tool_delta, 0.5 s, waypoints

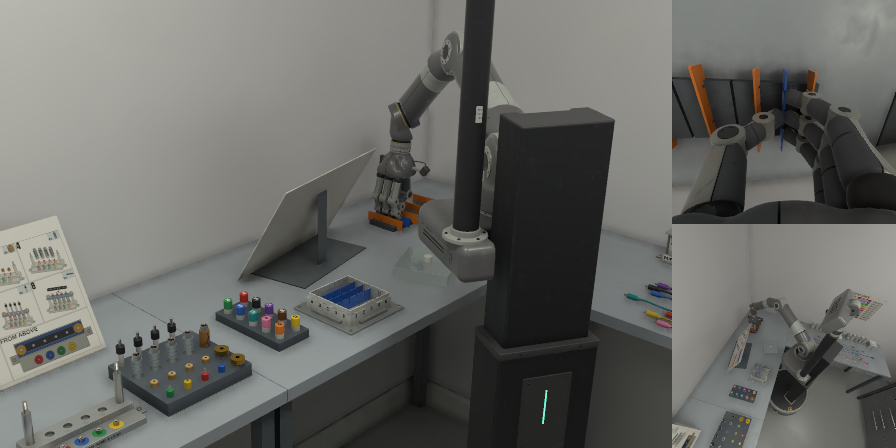R 173 936 2448, -8 99 -9, -67 -12 -73, 0, tips 0 -12 176, 30 9 178, 0 9 178, -30 9 178. Camera 976, 0 37 93, 100 -1 0

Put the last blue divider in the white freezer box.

R505508458500500499500t500516492i500490496m500492497r500492496
